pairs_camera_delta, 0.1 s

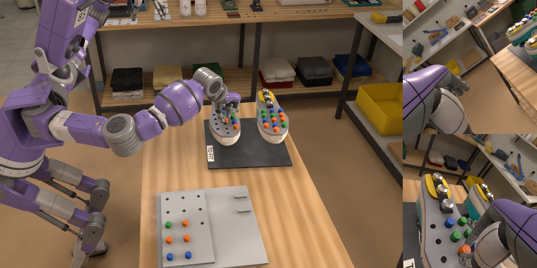R 84 -57 1301, 4 78 62, 67 -48 56, 6, tips 16 31 124, 16 59 125, 7 45 63, -10 43 55. L -216 -475 1548, 1 80 60, -100 7 -7, 96, tips 15 12 123, 21 -106 124, 4 -106 125, -13 -107 122. Base. Camera 911, -1 -80 -60

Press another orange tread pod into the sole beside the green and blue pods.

R: position x=+0 y=+6 z=+4 grip=-6 thumb thumb_x=+2 thumb_y=+13 thumb_z=-4 index index_x=+2 index_y=-11 index_z=-4 ring ring_x=+0 ring_y=+0 ring_z=+0 | L: position x=+0 y=+0 z=+0 | base forward=+0 left=+0 turn_left=+0.0
